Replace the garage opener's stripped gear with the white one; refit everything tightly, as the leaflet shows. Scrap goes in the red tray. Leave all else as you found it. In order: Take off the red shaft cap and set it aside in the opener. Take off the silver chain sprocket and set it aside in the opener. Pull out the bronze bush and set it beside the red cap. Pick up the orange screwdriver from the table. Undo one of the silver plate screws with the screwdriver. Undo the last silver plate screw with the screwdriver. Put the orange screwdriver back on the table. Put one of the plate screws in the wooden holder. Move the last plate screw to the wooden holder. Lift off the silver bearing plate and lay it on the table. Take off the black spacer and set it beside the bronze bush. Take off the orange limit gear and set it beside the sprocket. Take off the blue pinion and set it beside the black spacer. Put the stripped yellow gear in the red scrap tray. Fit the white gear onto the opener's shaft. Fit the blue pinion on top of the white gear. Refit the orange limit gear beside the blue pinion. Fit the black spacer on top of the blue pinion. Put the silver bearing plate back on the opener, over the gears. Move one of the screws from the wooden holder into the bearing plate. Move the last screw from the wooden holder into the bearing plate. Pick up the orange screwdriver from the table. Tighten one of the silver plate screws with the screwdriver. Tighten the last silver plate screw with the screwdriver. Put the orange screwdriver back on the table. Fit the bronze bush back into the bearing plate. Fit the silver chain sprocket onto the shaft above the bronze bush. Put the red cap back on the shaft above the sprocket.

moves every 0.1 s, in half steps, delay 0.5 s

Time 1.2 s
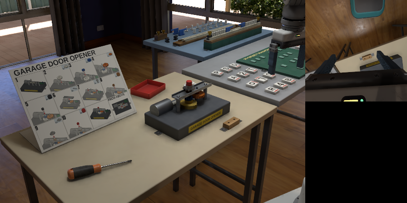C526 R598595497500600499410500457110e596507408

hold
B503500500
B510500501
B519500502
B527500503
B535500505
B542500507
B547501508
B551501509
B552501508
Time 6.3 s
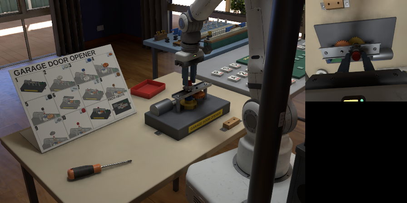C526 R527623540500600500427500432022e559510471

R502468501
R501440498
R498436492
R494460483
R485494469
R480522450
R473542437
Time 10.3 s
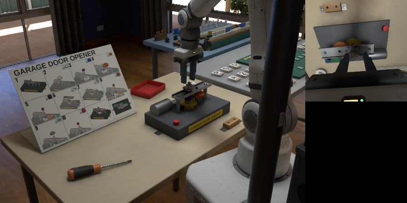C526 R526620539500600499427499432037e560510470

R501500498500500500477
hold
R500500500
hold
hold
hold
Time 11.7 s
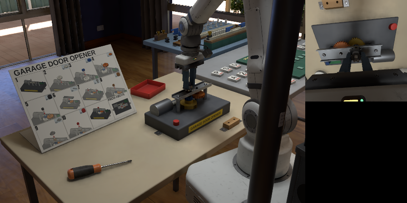C526 R527626540500600500427500432025e559511473

R545516514
R563546519
R573560520
R573558517
R562546512
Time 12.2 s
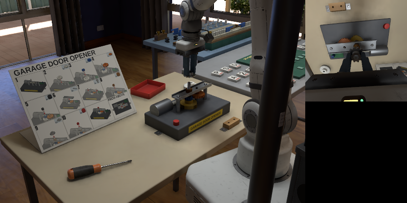C526 R528611541500600500427500432025e562509466

R551532510
R554536518501500498500
R559552526
R552568526
R537574520
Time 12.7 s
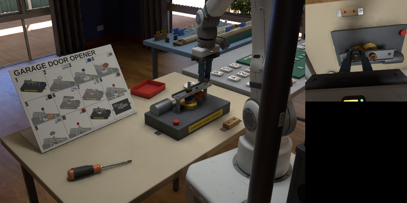C526 R545624545499600499427499432025e564510473

R519564511
R505546503501500498512
R500524500
hold
hold
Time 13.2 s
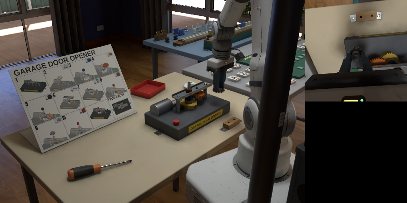C526 R559637550500600499427499432025e567514486

hold
hold
R501486498
R498470499
R485450494
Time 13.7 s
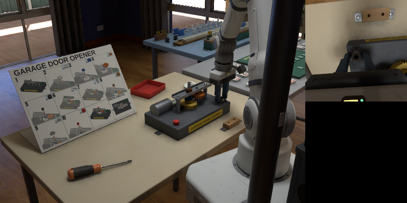C526 R560646551500600500427500432037e566517491

R468438487
R442436472
R422444459
R416448449499500502500
R418448450
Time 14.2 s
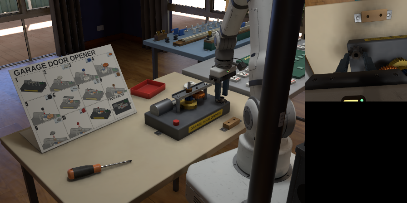C526 R559640551500600500427500432037e566515486

R419456469
R420474492
R437508506
R462536506
R484544505
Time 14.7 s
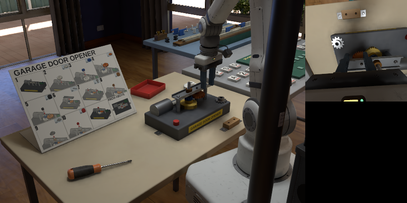C526 R541625541500600500427500432037e563509470

R495538502
R500528500
R500520500
hold
R500506500
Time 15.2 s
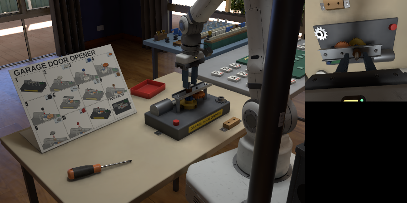C526 R527627540500600500427500432037e558511474

R500506500500500500482
hold
hold
hold
hold
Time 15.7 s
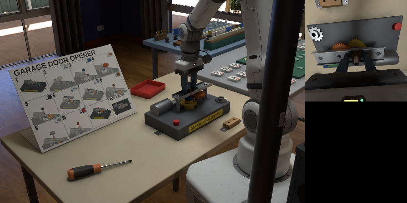C526 R527631540500600500427500432037e557512476

hold
R500486500500500500492
R500466500
R501444498
R501434498
R500448488
R496472475
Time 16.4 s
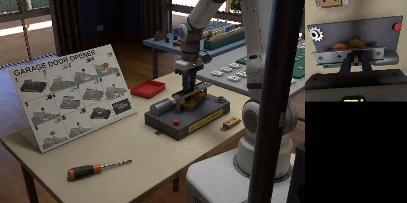C526 R527631540500600500427500432024e557512476

R489510453
R485542437
R487554433
R490554440
R490550444
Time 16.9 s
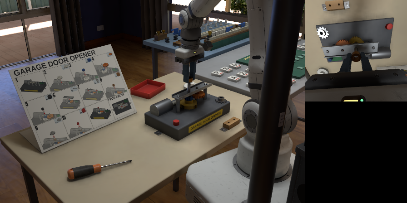C526 R527618539500600500427500432024e561509467

R487550449
R488562457
R489574466
R494566483
R498548495499500502513
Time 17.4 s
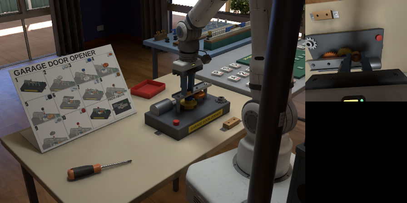C526 R523629523500600500427500432024e560509464

R500524500
hold
hold
hold
hold
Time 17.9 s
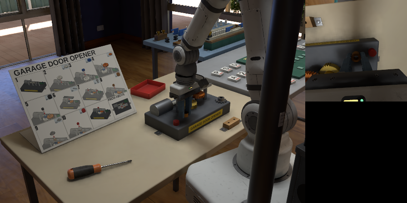C526 R521646514500600500427500432024e552511471

R502484501
R498466499500502500514
R485454490500514500500
R466458474500528500500
R440474455500542500500
